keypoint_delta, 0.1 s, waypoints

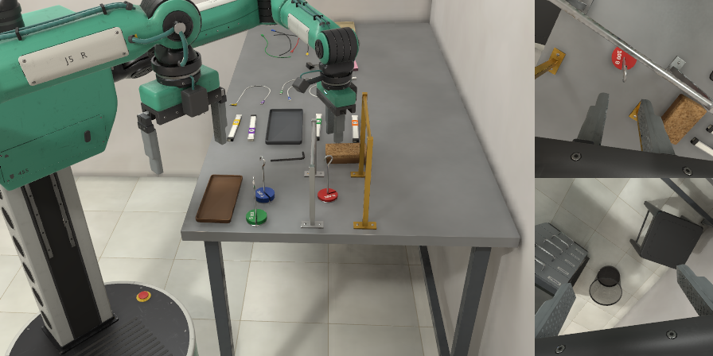R -143 451 756, 0 100 0, 74 0 67, 110. L 123 653 1145, -1 100 0, -31 -1 95, 33. Camera 1631, -3 56 83, 100 5 0

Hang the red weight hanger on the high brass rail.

R500500500500500500500500500 L499511501498501499502500500
